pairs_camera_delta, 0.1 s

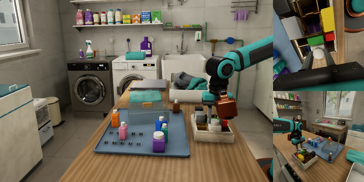R 328 123 900, 2 96 29, 99 2 -16, 35. Base. Camera 1293, -3 -96 -29

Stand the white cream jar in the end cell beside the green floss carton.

position x=+1 y=+14 z=+4 rotation rx=+0.0 ry=+0.0 rz=+0.1 grip=-10 | base forward=+0 left=+0 turn_left=+0.0
